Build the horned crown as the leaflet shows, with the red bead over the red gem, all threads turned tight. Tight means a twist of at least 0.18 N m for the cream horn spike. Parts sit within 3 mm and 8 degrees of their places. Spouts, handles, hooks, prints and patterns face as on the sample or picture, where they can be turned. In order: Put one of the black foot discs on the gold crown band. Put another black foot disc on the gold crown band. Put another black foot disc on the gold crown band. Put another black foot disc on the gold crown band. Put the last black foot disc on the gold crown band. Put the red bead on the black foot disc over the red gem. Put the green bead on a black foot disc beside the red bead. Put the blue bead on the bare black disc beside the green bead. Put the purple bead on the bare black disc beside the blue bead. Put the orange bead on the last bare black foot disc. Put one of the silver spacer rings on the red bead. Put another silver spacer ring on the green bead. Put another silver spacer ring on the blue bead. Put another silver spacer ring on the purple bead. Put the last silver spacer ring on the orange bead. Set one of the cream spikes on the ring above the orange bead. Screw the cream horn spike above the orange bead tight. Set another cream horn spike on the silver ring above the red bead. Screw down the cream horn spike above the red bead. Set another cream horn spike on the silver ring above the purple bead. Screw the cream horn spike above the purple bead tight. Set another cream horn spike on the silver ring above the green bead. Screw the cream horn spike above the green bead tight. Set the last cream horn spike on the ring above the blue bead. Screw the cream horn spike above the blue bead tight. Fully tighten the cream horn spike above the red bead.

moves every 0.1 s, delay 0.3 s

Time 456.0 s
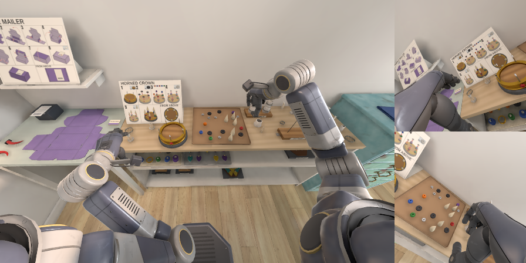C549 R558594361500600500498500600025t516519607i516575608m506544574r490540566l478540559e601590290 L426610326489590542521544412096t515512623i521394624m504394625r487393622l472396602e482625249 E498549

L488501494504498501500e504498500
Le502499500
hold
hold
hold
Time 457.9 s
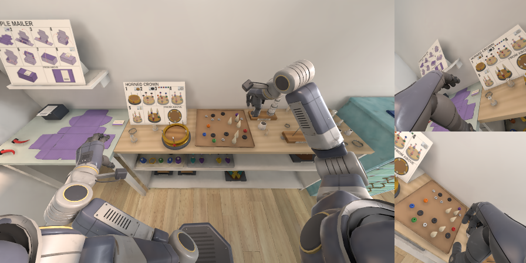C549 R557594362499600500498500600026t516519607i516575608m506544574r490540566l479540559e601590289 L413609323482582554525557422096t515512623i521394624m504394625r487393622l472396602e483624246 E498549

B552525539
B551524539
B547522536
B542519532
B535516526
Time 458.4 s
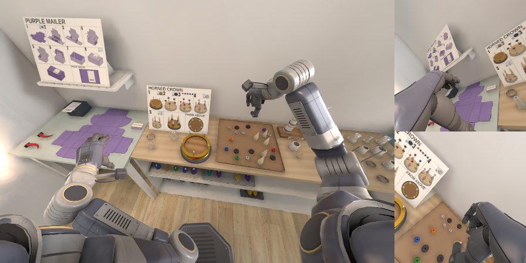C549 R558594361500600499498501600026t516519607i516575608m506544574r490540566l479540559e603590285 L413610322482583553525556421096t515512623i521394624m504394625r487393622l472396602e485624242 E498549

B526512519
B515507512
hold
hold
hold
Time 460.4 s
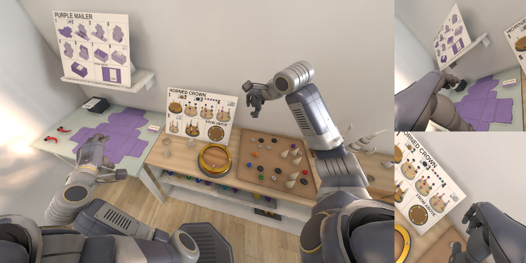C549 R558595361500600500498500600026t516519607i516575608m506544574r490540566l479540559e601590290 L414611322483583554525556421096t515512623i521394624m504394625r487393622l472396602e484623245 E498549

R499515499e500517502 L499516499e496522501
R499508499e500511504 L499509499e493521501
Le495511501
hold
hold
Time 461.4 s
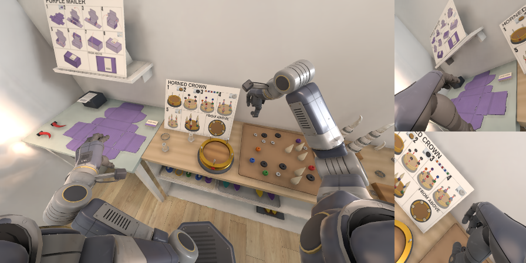C549 R558594361500600500498500600026t516519607i516575608m506544574r490540566l479540559e601590290 L413610322482583554525556421096t515512623i521394624m504394625r487393622l472396602e483624245 E498549

E404507
E393508
E402508
E430506
hold
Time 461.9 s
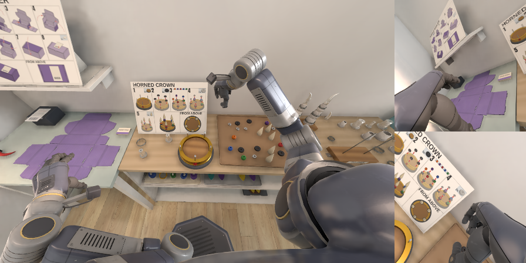C550 R517594373500600500469500595026t516519607i516575608m506544574r490540566l479540559e579590318 L391610294468583546547556432096t515512623i521394624m504394625r487393622l472396602e480624241 E481550

hold
hold
hold
hold
hold
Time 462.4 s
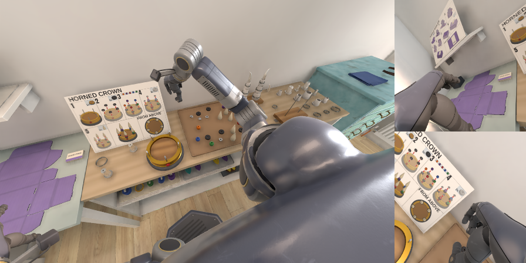C552 R474593373500600500442500582026t516519607i516575608m506544574r490540566l479540559e550589339 L377609259455583534565556449096t515512623i521394624m504394625r487393622l472396602e478623236 E463552

R501500499
R504505498500499500500
R509511497500498500500
R517521495499497501500
R525530494499495502500
R530536493499494502500
R531538492498494502500e526532464
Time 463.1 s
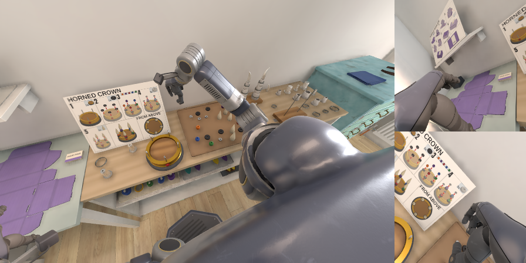C552 R477597372500600499440500580026t516519607i516575608m506544574r490540566l479540559e552592337 L377609259455583534566556450096t515512623i521394624m504394625r487393622l472396602e478623236 E463552

R531539492498494501500e523529461
R531539493499494501500e518528458
R531539493499493502500
R532539492498493502500
R532539492498494501500
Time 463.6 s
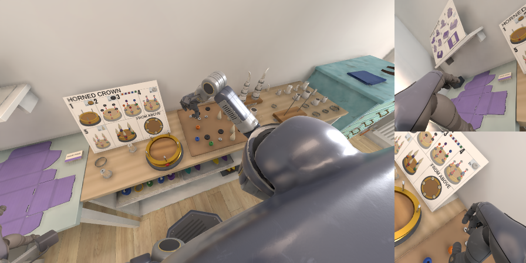C552 R493618369497600496432501573026t516519607i516575608m506544574r490540566l479540559e564609319 L377609259455583534566556450096t515512623i521394624m504394625r487393622l472396602e478624236 E463552

R531539493498494501500
R527538494499494501500
R521536495499495501500e496510474
R513528496e497506483
R506518498
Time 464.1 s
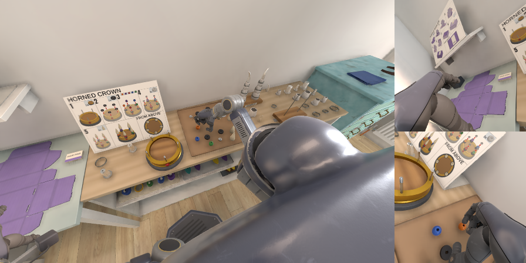C552 R510640365493599492424500564026t516519607i516575608m506544574r490540566l479540559e567622295 L377609259455583534566556450096t515512623i521394624m504394625r487393622l472396602e478623236 E463552

R501508499
hold
hold
hold
hold
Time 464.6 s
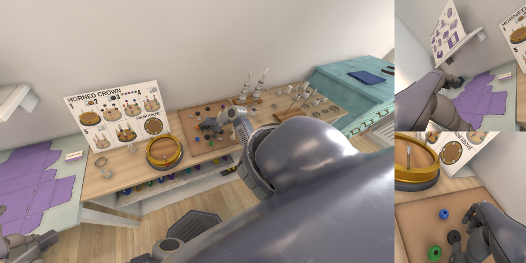C552 R514651364493599491421500562026t516519607i516575608m506544574r490540566l479540559e565626286 L377609259455583534566556450096t515512623i521394624m504394625r487393622l472396602e478623236 E463552

R501501498
R502503498
R502504499
R502504499
R501504499
R501504499
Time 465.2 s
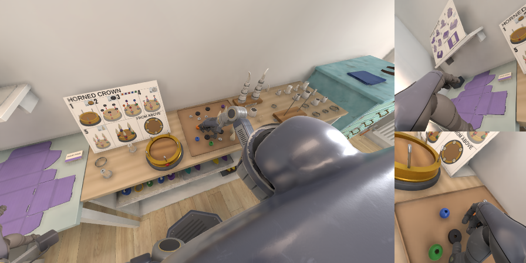C552 R515652363493599491421500562026t516519607i516575608m506544574r490540566l479540559e564626286 L377609259455583534566556450096t515512623i521394624m504394625r487393622l472396602e478623236 E463552

R500505499
R500505499
R500504499
R500504499
R500504499
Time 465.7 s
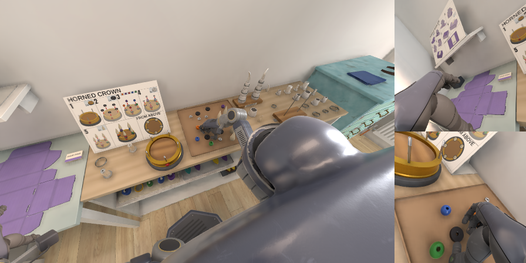C552 R515655363493599491421500562026t516519607i516575608m506544574r490540566l479540559e563627284 L377609259455583534566556450096t515512623i521394624m504394625r487393622l472396602e478623236 E463552

R500504499e494503498
R500503499e491504498
R499503499e492504498
R500503499e493503498
R500503499e493503498
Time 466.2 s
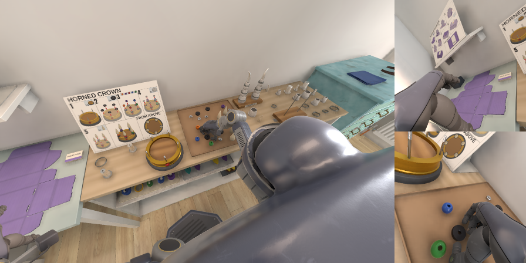C552 R515657364493599491421500562026t516519607i516575608m506544574r490540566l479540559e562628283 L377609259455583534566556450096t515512623i521394624m504394625r487393622l472396602e478623236 E463552

R500503499e492503498
R500502498e493503499
R500502498e496502499
R500503499e498501499
R500499499e500500501
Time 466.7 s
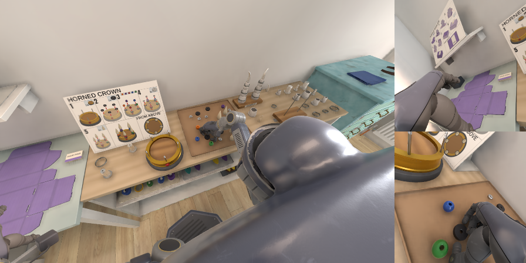C552 R515659364493599491421500562026t516519607i516575608m506544574r490540566l479540559e557630282 L377609259455583534566556450096t515512623i521394624m504394625r487393622l472396602e478623236 E463552

hold
hold
hold
hold
hold
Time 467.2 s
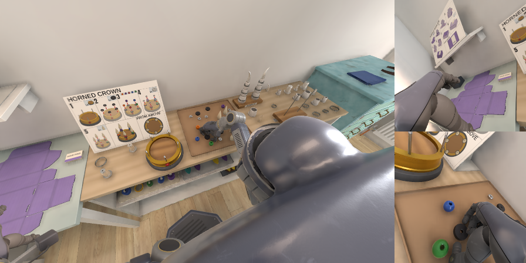C552 R515659363493599491421500562026t516519607i516575608m506544574r490540566l479540559e556630282 L377609259455583534566556450096t515512623i521394624m504394625r487393622l472396602e478624236 E463552

R500499500
R499499501t500504500i500496500
Rt500505500i500495500
R500499499i501495500
Ri501495500
Ri501495500
Rt500498500i500499500
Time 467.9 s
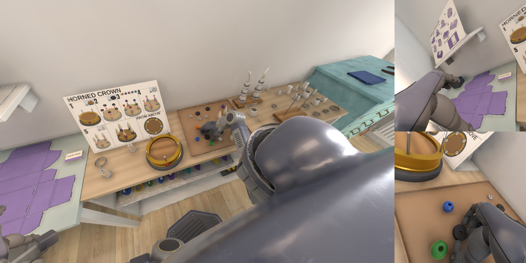C552 R515659364493599491421500562020t516522607i517571608m506544574r490540566l479540559e557630283 L377609259455583534566556450096t515512623i521394624m504394625r487393622l472396602e478624236 E463552

Rt500501499i500498499m500500499r500500499
Rt500505498i500497498m500500497r500500497l500500497
Rt501506498i501495498
Rm500500497r500500497
Rt501506499i501493498m500500497r500500497l500500498
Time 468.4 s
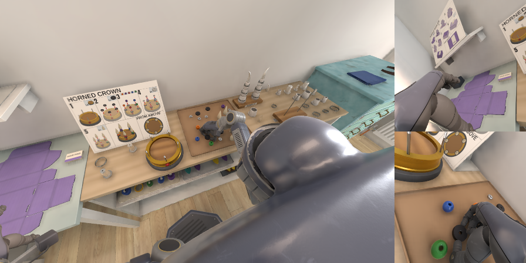C552 R515659364493599491421500562018t516522606i517567608m506544574r490540566l479540559e557630283 L377609259455583534566556450096t515512623i521394624m504394625r487393622l472396602e478624236 E463552

Rm500500497r500500497l501501498
Rt500506498m500500497r500500497l501501498
Rm500500497r500500497l500501498
hold
R500499499m500500497r500501497l500500498
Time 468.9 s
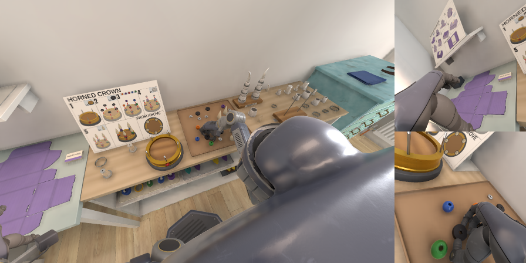C552 R515659364493599491421500562016t517524607i517567608m506544568r490540561l479540555e557630283 L377609259455583534566556450096t515512623i521394624m504394625r487393622l472396602e478624236 E463552

R500494499
R500487499m500501498l500501498
R500475499m500501498r499501499
R499464498
R494457494
R487456488500499500500t499505498r500502499e513490518
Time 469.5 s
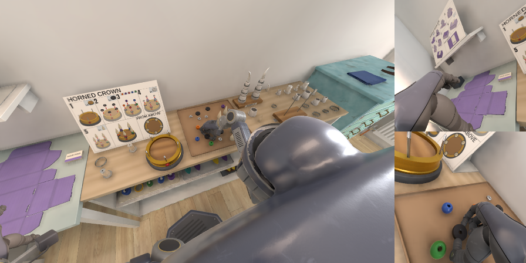C552 R515657364493599492421500562016t518525607i517567608m506544564r491541557l479541552e557630283 L377609259455583534566556450096t515512623i521394624m504394625r487393622l472396602e478624236 E463552

R477466479500496500500
R468478471500494500500
R462487467499494500500
R461490466499494500500
R462491466500494500500e491502503
